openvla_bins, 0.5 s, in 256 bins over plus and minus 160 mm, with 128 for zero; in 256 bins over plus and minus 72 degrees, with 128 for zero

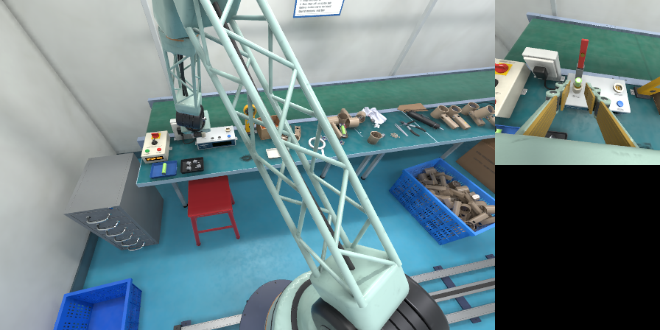R -249 -190 1051, -12 -4 99, 98 -13 12, 40. Camera 815, 0 -64 -77

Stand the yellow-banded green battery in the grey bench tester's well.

137 131 52 128 128 128 121
